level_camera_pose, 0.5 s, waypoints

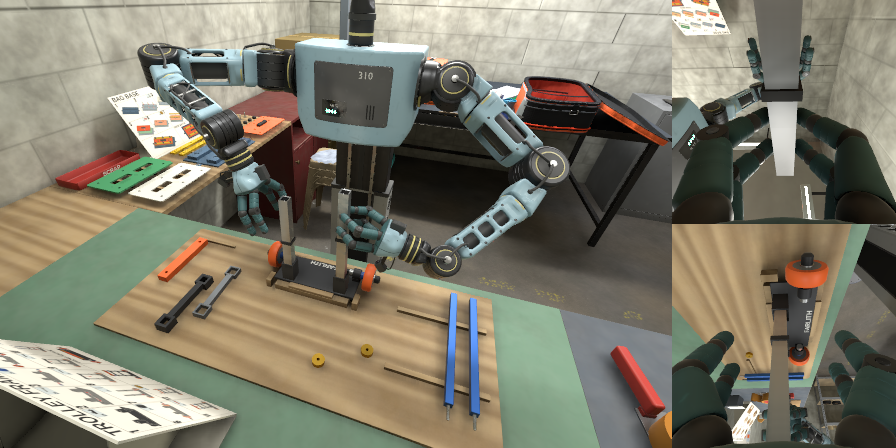R -148 442 642, 40 91 -15, 35 0 94, 97, tips 19 -56 131, 19 57 131, -19 56 131, -19 -56 131. L 31 402 573, -92 -24 32, -32 -4 -95, 16, tips 18 15 130, 19 -16 130, -19 -15 131, -19 16 130. Base. Camera 652, 1 58 81, 100 -3 0
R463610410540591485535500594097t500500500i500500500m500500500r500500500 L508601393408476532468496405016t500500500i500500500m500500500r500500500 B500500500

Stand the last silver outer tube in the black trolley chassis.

Rm500501500r500499500 L508603393408476532468496405001t500482492i500529484m500531482r500471485
